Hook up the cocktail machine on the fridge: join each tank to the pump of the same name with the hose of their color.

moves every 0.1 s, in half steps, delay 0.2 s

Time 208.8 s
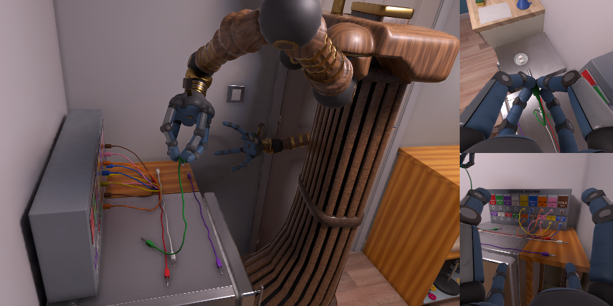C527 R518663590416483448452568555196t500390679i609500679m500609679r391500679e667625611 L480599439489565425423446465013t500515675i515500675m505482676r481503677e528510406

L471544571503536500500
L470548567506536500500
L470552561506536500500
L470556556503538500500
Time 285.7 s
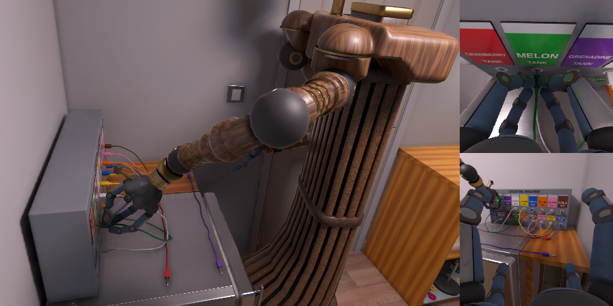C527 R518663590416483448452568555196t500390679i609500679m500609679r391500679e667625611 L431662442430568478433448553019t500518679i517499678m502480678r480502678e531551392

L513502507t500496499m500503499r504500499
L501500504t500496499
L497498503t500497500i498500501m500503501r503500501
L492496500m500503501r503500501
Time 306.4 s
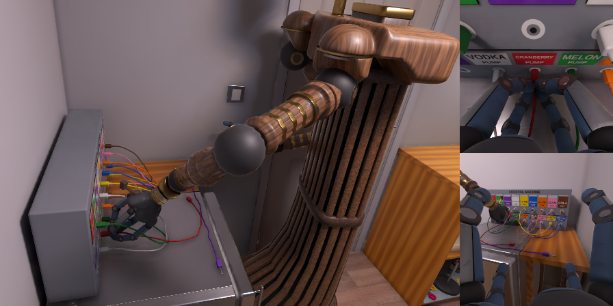C527 R518663590416483448452568555196t500390679i609500679m500609679r391500679e667626611 L425687460427565479436446555007t500509676i510492675m499482678r487499678e514576405

L528504506t500512502i512504502m501494500r490501500e517514489
L528494509t500513501i513502501m501490501r486500501e514510492
L528486509500496500500e504504499
L527482508500488500500e497504503
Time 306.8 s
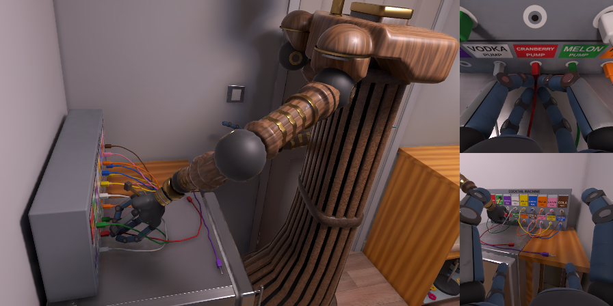C527 R517663590416483448452568556196t500390679i609500679m500609679r391500679e667625611 L429688461427565478436446555021t500520679i519498678m500479678r482500678e516577403

L532474511500480500500
L543468514500474500500
L553466516500468500500
L560466514499464499500
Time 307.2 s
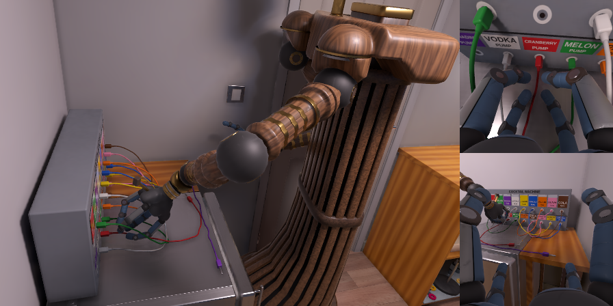C527 R518663590416483448452568555196t500390679i609500679m500609679r391500679e667626611 L436683462430565471431446547034t500527679i527499679m500473679r473500679e517578403

L565468513500462497500
L566470509500462497500
L568472507499462499500
L566474506499462499500
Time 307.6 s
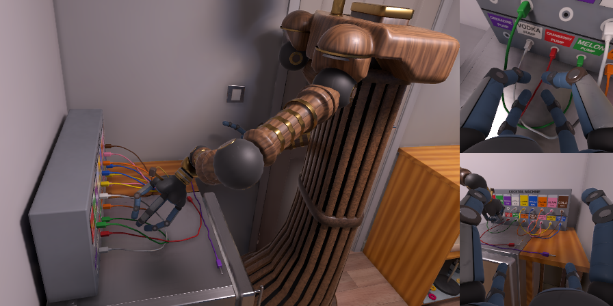C527 R518663590416483448452568555196t500390679i609500679m500609679r391500679e667625611 L450676464441566454420447527034t500527679i527500679m500473679r473500679e516584405

L566478503499462499500
L569482500500462500500e484518524
L571484499500464500500e445452533
L569486498499464499500t500503500i503500500m500497500r497500500e427418539
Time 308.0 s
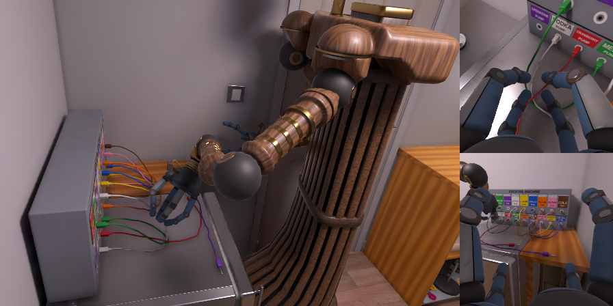C527 R518663590416483448452568555196t500390679i609500679m500609679r391500679e667625611 L465671464456567440415447503034t500527679i527500679m500473679r473500679e516594408

L569488495500462497500t500509500i509500500m500492500r492500500e440430541
L571490493500460497500t500513500i513500500m500487500r487500500e461452526
L571494491500460497500e477470516
L571500488500462497500e488484508
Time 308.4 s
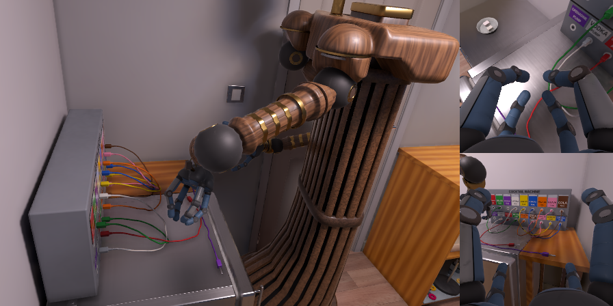C527 R518663590416483448452568555196t500390679i609500679m500609679r391500679e667625611 L481669463473568431418447480045t500533679i532500678m500468679r469500679e504581415

L570506483501462499500t500502500e494482503
L568512485501462499500e493480504
L564518483501462499500e493476504
L559526480503462497500e496472501
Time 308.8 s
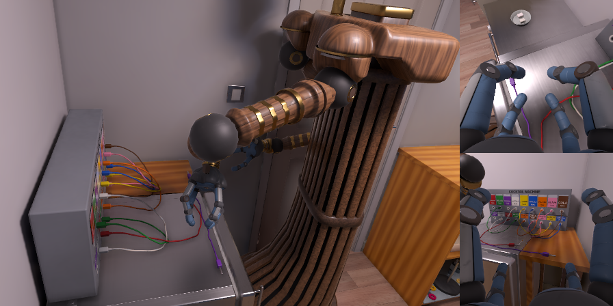C527 R518663590416483448452568555196t500390679i609500679m500609679r391500679e667625611 L497669459493568427426448457061t500541679i540500679m500460679r460500679e501576418

L549534479503464497500e494472503
L536538480501470499500e499486499
L520530484501478499500
L510520488501484499500
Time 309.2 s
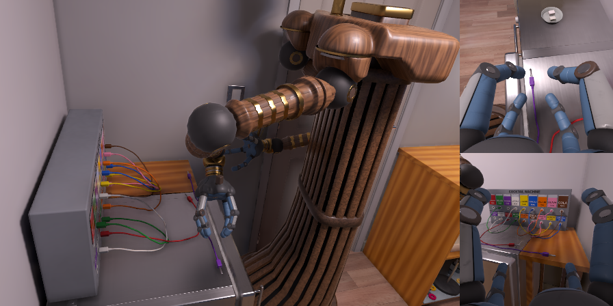C527 R518663590416483448452568555196t500390679i609500679m500609679r391500679e667625611 L509676455513569429440449439062t500541679i540500679m500460679r460500679e499570418

L506510494
hold
hold
L504506490t500497500i498500500m500503500r503500500
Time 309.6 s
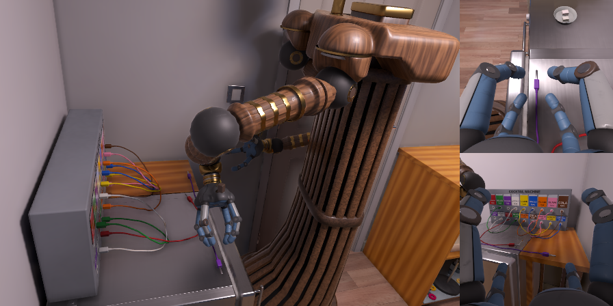C527 R518663590416483448452568555196t500390679i609500679m500609679r391500679e667625611 L511680452520569431445449433062t500541679i540500679m500460679r460500679e501572416

L508516476t500492500i492500500m500508500r505500500
L511528471499500501500i490500500m500505500
L511538473t500495500i495500500m500505500r505500500
L507542485t500496500i496500500m500505500r505500500
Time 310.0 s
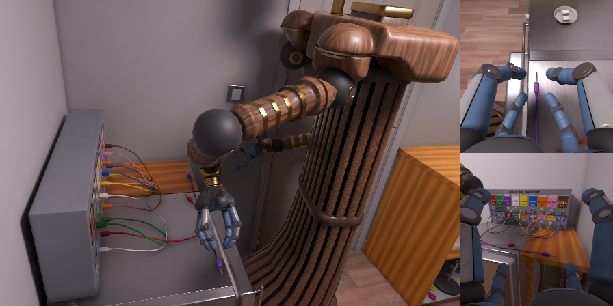C527 R518663590416483448452568555196t500390679i609500679m500609679r391500679e667625611 L512683449520569431445449433052t500535679i536500679m500464679r463500679e503572415

L503540494501500501500t500499500i499500500m500501500r501500500
L503530500t500496499i494500498m500505498r505500498
L503520503t500498500i498500500m500503500r503500500
L501514504t500493500i493500500m500508500r508500500
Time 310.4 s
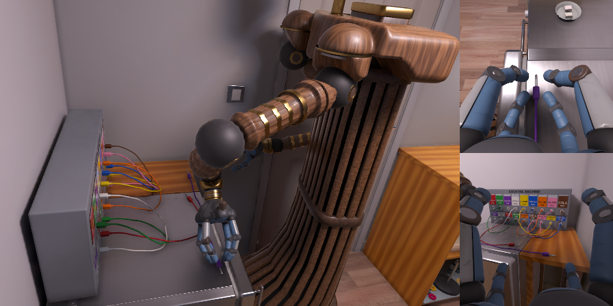C527 R518663590416483448452568555196t500390679i609500679m500609679r391500679e667625611 L513692445520569431446449433044t500531679i531500679m500468679r467500679e505577414

L501510504t500489501i490500501m500510501r510500501
L500506506t500488500i489500500m500512500r511500500
L500504506t500499499i498500499m499502499r502500499
L501502504t500498498i496500497m499505497r504499497
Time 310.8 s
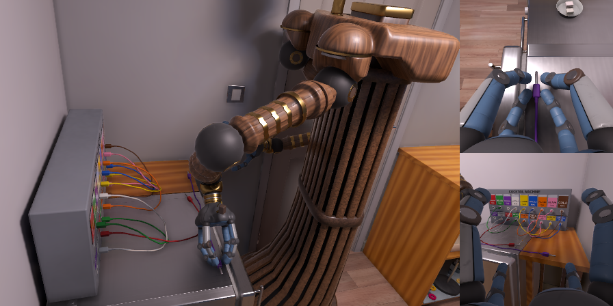C527 R518663590416483448452568555196t500390679i609500679m500609679r391500679e667625611 L513695446520570431446449433029t500524679i525500679m501475679r475500679e505580415

L501502501t500496497i493500495m498508495r508498495
L501500501t500494497i491500496m498509495r509498496
Lr508498496
L501490504i497500499
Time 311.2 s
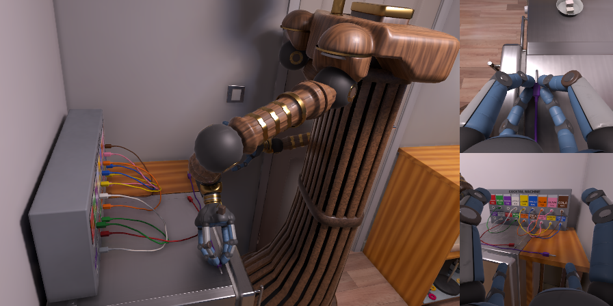C527 R518663590416483448452568555196t500390679i609500679m500609679r391500679e667625611 L513696446520570431446449433016t500516677i515500675m502481677r481502677e504581415

L501482504
L500474506m497506497
L498464510
L500456511
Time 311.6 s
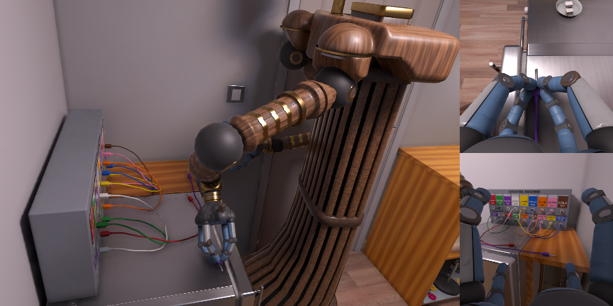C527 R518663590416483448452568555196t500390679i609500679m500609679r391500679e667625611 L513693447519570431446449433012t500514675i511500674m503482676r482503676e504580415

L500456511
L500464508e493476504
L500476506
hold
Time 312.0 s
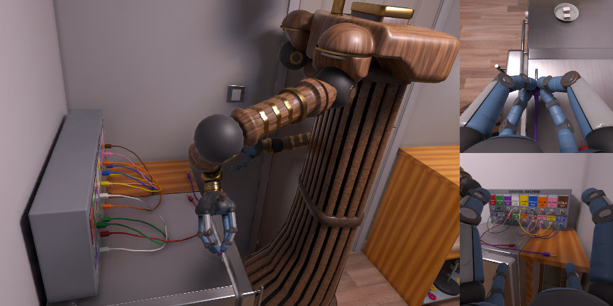C527 R518663590416483448452568555196t500390679i609500679m500609679r391500679e667625611 L512686449519570431446449433012t500514675i511500674m503482676r482503676e504575414

hold
L501498501
hold
hold
hold
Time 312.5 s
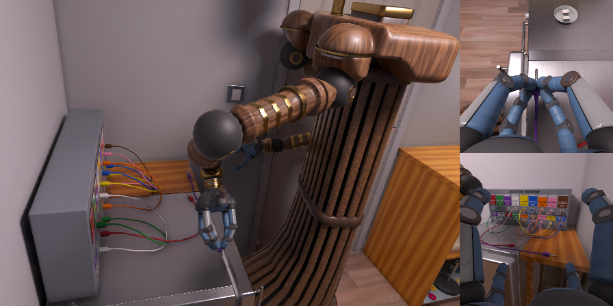C527 R518663590416483448452568555196t500390679i609500679m500609679r391500679e667625611 L512683449520570431446449433012t500514675i511500674m503482676r482503676e503572415

hold
L496492504500506500500
L486484505500512500500
L473478509500520500500
L460476513500526500500
L449476516500532500500
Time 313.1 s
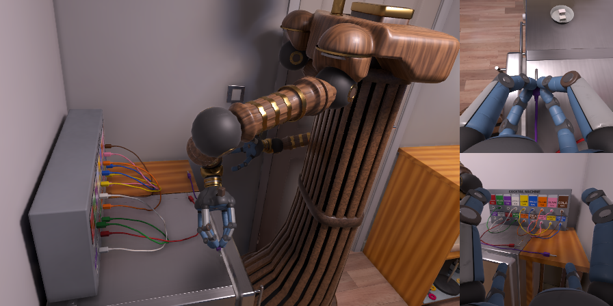C527 R518663590416483448452568555196t500390679i609500679m500609679r391500679e667625611 L511682450517570430444449435012t500514675i511500674m503482676r482503676e502571416

L443476516500534500500
L442476517501536501500
L440476515501536501500
L442478514501536501500
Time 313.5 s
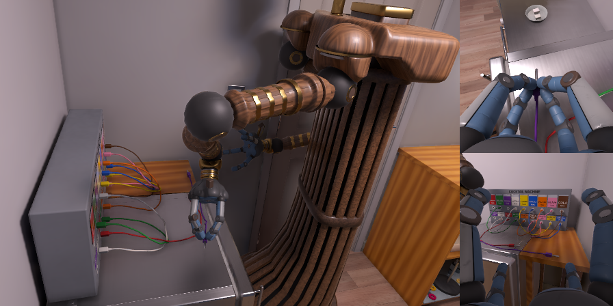C527 R518663590416483448452568555196t500390679i609500679m500609679r391500679e667625611 L498676453500570428429450451012t500514675i511500674m503482676r482503676e497563421

L442478514503536500500
L442478514501536499500
L440478515500536500500e491450520
L439478514501536501500e503460503
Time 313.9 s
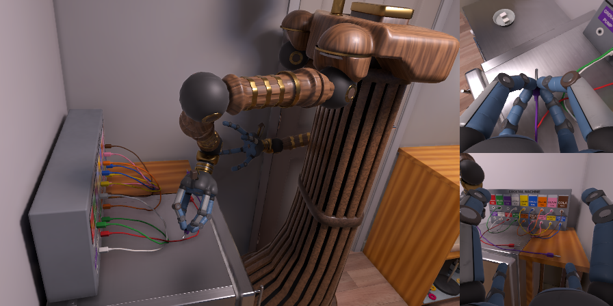C527 R518663590416483448452568555196t500390679i609500679m500609679r391500679e667625611 L484671456481571432418450471012t500514675i511500674m503482676r482503676e494554425

L440478513501536501500e518478478
L442480511503536500500e526488467
L440480510503536500500e532492458
L439480508501536501500e532494461
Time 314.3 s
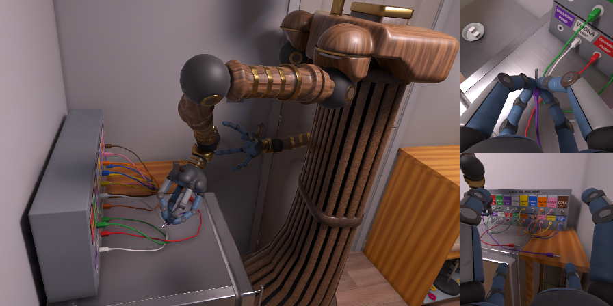C527 R518663590416483448452568555196t500390679i609500679m500609679r391500679e667625611 L469667459463571440413451495012t500514675i511500674m503482676r482503676e494546425

L439482508501536501500e535496458
L438482507500536500500e532484464
L438482504501536499500e538488461
L436484503503536500500e542492457
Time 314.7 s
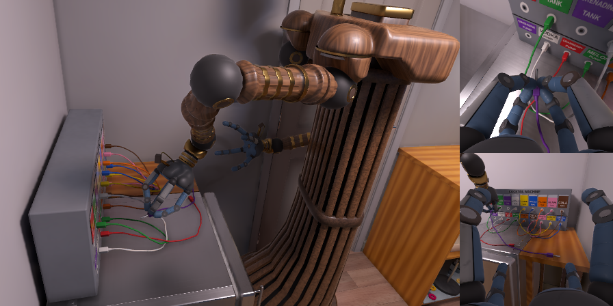C527 R518663590416483448452568555196t500390679i609500679m500609679r391500679e667625611 L455663462449572453414451518012t500514675i511500674m503482676r482503676e501544417

L438486498503536500500e538488467
L442488494501534501500e536492468
L451492492501530501500e539504463
L463496491503522500500e532504470
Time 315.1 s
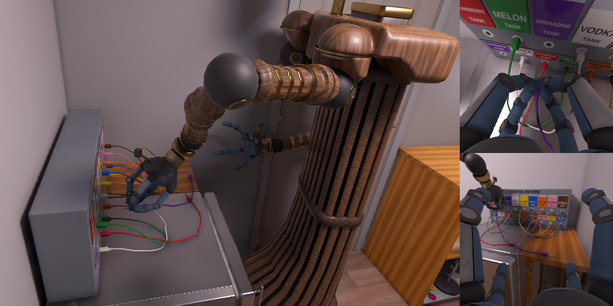C527 R518663590416483448452568555196t500390679i609500679m500609679r391500679e667625611 L440660463439573468422452541012t500514675i511500674m503482676r482503676e508541411

L479498492503514500500
L492498497
hold
hold
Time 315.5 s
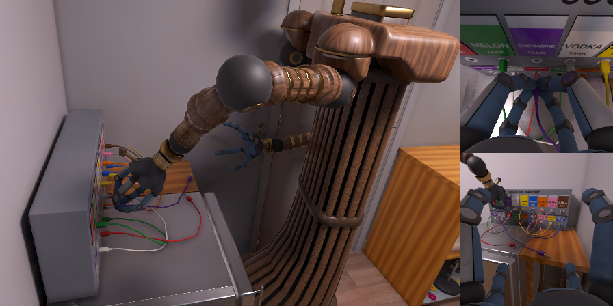C527 R518663590416483448452568556196t500390679i609500679m500609679r391500679e667625611 L431659461435573480430452553012t500514675i511500674m503482676r482503676e514540405

hold
hold
hold
hold
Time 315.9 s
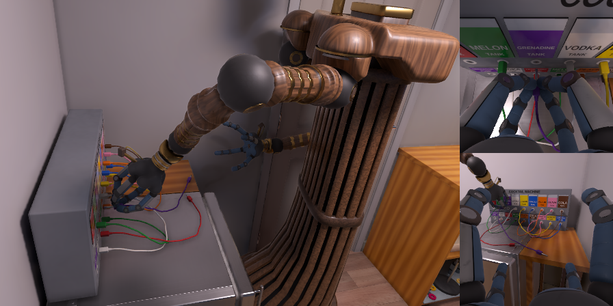C527 R518663590416483448452568555196t500390679i609500679m500609679r391500679e667625611 L430659461435573481430452553012t500514675i511500674m503482676r482503676e514540405

hold
L493496498503500492500
L483494497505500485500e498482507
L479494498503500486500e503498497
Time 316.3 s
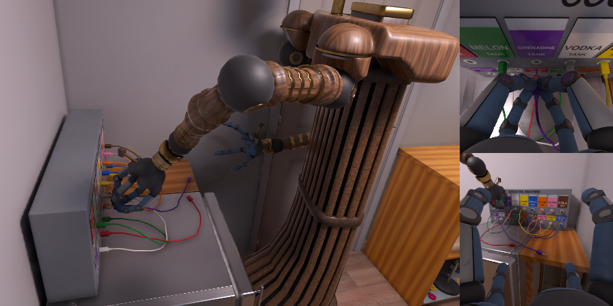C527 R518663590416483448452568555196t500390679i609500679m500609679r391500679e667625611 L430659461435573481430452553012t500514675i511500674m503482676r482503676e514540405

L483498497e503510494
L489502497500500500500e500516497
L493508498498500504500
L493508498498500510500
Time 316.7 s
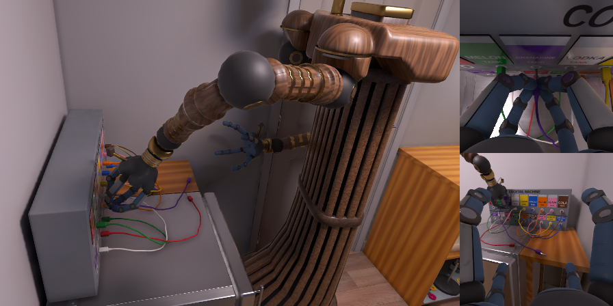C527 R518663590416483448452568555196t500390679i609500679m500609679r391500679e667625611 L427659460441579482426457552012t500514675i511500674m503482676r482503676e514539405

L492504500497500514500
L494502500495500515500
L496500501497500511500
hold
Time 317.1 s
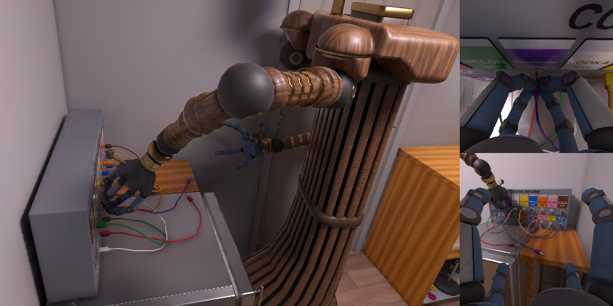C527 R518663590416483448452568555196t500390679i609500679m500609679r391500679e667625611 L424661459438576482428454552012t500514675i511500674m503482676r482503676e515545404

hold
L499498501499500501500
hold
hold
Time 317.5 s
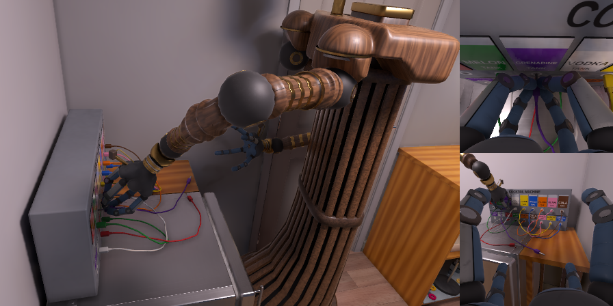C527 R518663590416483448452568555196t500390679i609500679m500609679r391500679e667625611 L423661459433572480431451553012t500514675i511499674m503482676r482503676e515548403

L496500501t500495497i493501495m497514492r513497493
L494502500t500489493i484501489m497523486r522497486
L494502500t500489493i483501488m497524485r524497485
L492502500t500494496i487501492m497519489r519496489
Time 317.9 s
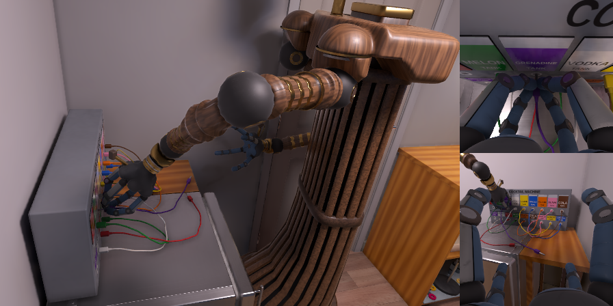C527 R518663590416483448452568555196t500390679i609500679m500609679r391500679e667625611 L423661459433572480431451553009t500512674i511500673m503483676r482503676e515548403

L487502498t500494496i487501491m497519488r519495488
L487502498t500492495i484501489m497522485r522494486
L492500500
Lm497523485
